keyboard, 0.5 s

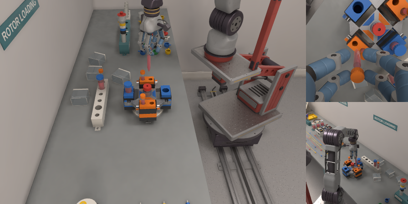R -6 512 878, -1 100 0, -68 -1 -73, 16, tips 18 -16 146, 18 16 146, -18 17 147, -18 -16 147. Base. Camera 785, 0 68 73, 100 0 0

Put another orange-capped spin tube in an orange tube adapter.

> d7 f29 w1 ring 0 1 0
